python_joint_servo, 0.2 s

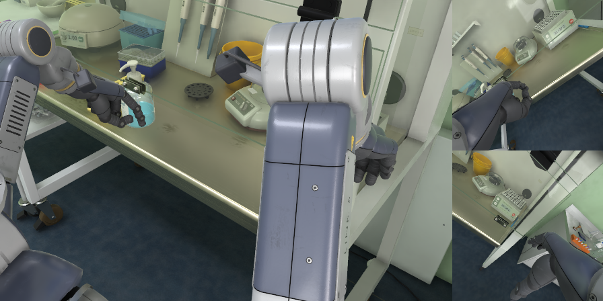R joints 67 70 -43 111 64 -107 21, 443 -337 1012, 0 0 -100, 100 0 0, 96, tips 15 -12 123, 21 106 124, 4 106 125, -13 107 122, -28 104 102. L joints -66 50 59 119 -43 -97 -22, 451 107 902, 0 0 -100, -100 0 0, 0, tips 33 -78 94, 29 -110 121, 5 -40 64, -10 -38 58, -22 -38 55. Torso joints 487. Camera 68 -479 1348, 63 51 -59, 63 -77 2
right.servo_j([1.167, 1.218, -0.749, 1.940, 1.113, -1.859, 0.367])
right.gripper.move(0.096)
right.move_thumb(0.015, -0.012, 0.123)
right.move_index(0.021, 0.106, 0.124)
right.move_middle(0.004, 0.106, 0.125)
right.move_ring(-0.013, 0.107, 0.122)
right.move_little(-0.028, 0.104, 0.102)
left.servo_j([-1.159, 0.873, 1.033, 2.076, -0.750, -1.699, -0.390])
left.gripper.move(0.000)
left.move_thumb(0.033, -0.078, 0.094)
left.move_index(0.029, -0.110, 0.121)
left.move_middle(0.005, -0.040, 0.064)
left.move_ring(-0.010, -0.038, 0.058)
left.move_little(-0.022, -0.038, 0.055)
torso.move(0.487)

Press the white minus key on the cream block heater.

right.servo_j([1.141, 1.290, -0.703, 1.902, 1.160, -1.896, 0.387])
left.servo_j([-1.149, 0.892, 1.018, 2.075, -0.766, -1.712, -0.400])
left.move_index(0.029, -0.110, 0.122)
left.move_little(-0.022, -0.038, 0.054)
torso.move(0.463)
